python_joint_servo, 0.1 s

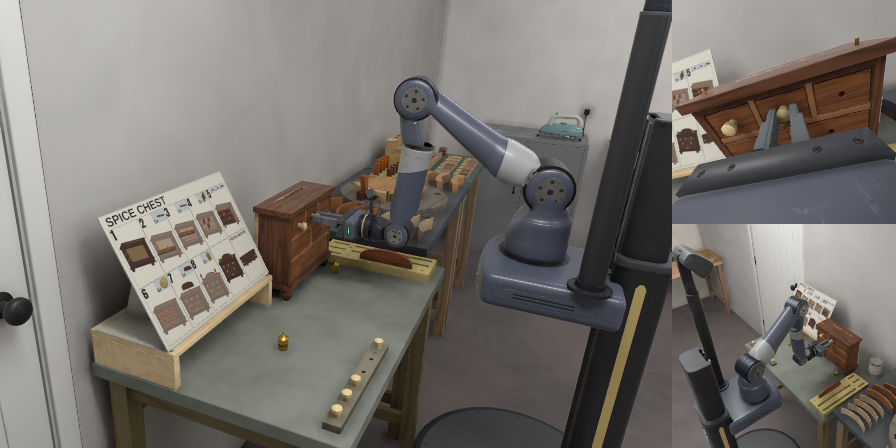R joints -9 66 107 9 -83 -1, 607 52 198, 100 0 0, 0 -100 0, 18. Torso joints 537. Base. Camera 76 1302 685, 34 -88 -35, -92 -38 5
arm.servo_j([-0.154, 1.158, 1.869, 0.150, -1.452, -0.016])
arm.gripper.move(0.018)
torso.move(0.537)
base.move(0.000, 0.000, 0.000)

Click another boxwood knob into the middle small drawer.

arm.servo_j([-0.149, 1.157, 1.844, 0.145, -1.431, -0.018])
arm.gripper.move(0.009)
